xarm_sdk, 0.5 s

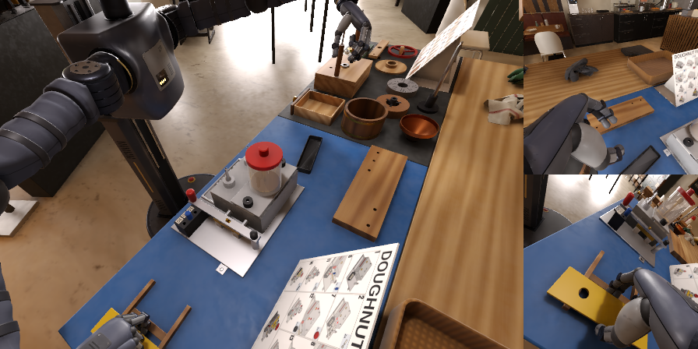R 258 -680 20, 0 0 -100, 35 94 0, 49, tips 15 15 124, 23 79 125, 7 79 125, -10 40 63, -21 39 56. L 675 40 318, -29 -50 -82, -87 50 0, 35, tips 15 -22 124, 23 -72 125, 6 -72 125, -10 -40 66, -22 -39 60. Base. Camera 579 -702 625, -15 65 -75, 98 17 -5
right.set_servo_cartesian([258.0, -680.2, 19.5, 179.9, -0.1, 159.7])
right.set_gripper_position(434)
right.move_thumb(15.0, 14.7, 124.3)
right.move_index(23.4, 78.7, 125.3)
right.move_middle(6.6, 78.7, 125.2)
right.move_ring(-9.8, 39.6, 62.5)
right.move_little(-20.7, 39.4, 56.2)
left.set_servo_cartesian([675.2, 39.5, 318.2, 179.8, -34.9, -119.8])
left.set_gripper_position(307)
left.move_thumb(15.1, -21.9, 124.2)
left.move_index(23.4, -71.5, 125.4)
left.move_middle(6.5, -71.6, 125.2)
left.move_ring(-10.2, -40.3, 66.2)
left.move_little(-21.6, -38.8, 59.7)
base.move(0.0, 0.0, 0.0)

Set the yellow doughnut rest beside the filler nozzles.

right.set_servo_cartesian([249.6, -651.8, 69.6, 180.9, 0.0, 166.3])
right.set_gripper_position(301)
right.move_thumb(16.1, 34.2, 121.3)
right.move_index(22.7, 68.8, 124.4)
right.move_middle(6.5, 68.8, 123.2)
right.move_ring(-9.6, 40.4, 57.9)
right.move_little(-21.0, 40.5, 52.2)
left.set_servo_cartesian([675.0, 39.7, 318.3, 179.8, -35.0, -119.9])
left.set_gripper_position(308)
left.move_thumb(14.9, -21.9, 124.3)
left.move_index(23.4, -71.0, 124.8)
left.move_ring(-10.3, -40.0, 65.9)
left.move_little(-20.9, -38.9, 59.1)
